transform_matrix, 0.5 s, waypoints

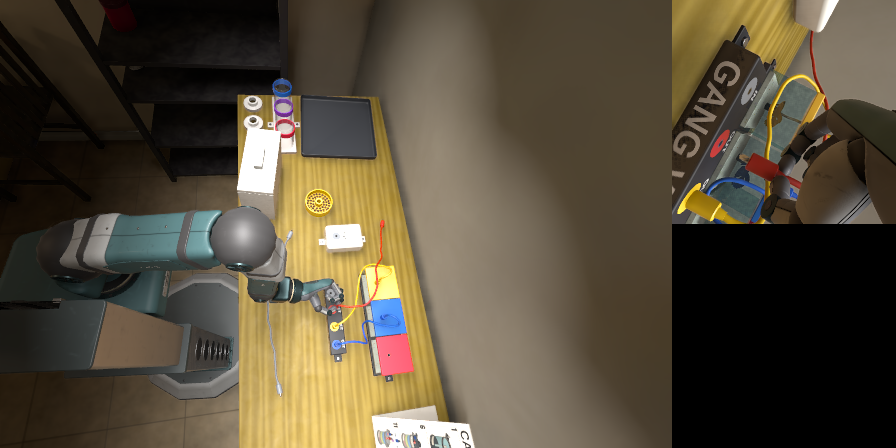R -10 -529 891, -64 -68 -35, 73 -68 -2, 0, tips 18 36 106, 20 52 108, 7 45 63. Base. Camera -141 -382 1818, 39 -14 -91, -4 -99 14
matrix: 0.222 0.733 -0.643 -0.010 0.268 -0.680 -0.683 -0.529 -0.937 -0.020 -0.348 0.891; gripper: 0.000; thumb: 0.018 0.036 0.106; index: 0.020 0.052 0.108; middle: 0.007 0.045 0.063
base: 0.000 0.000 0.000

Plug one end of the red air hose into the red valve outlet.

matrix: 0.239 0.727 -0.644 -0.010 0.221 -0.686 -0.693 -0.529 -0.946 0.023 -0.325 0.883; thumb: 0.019 0.044 0.102; index: 0.021 0.044 0.103
